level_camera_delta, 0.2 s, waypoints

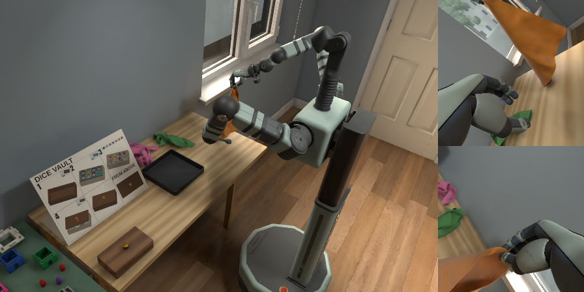R 141 861 1582, -25 97 8, -91 -26 33, 0, tips 14 36 103, 17 48 105, 3 46 105, -11 43 102. L 34 1036 1372, -3 94 34, 8 34 -94, 34, tips 13 -16 105, 20 -62 105, 5 -63 105, -9 -34 56. Base. Camera 1194, 5 62 79, 100 -8 0

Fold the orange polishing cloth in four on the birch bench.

R500500500t501511495i500490496m500496498r500500500 L500500500500500500501t500500500r500500499
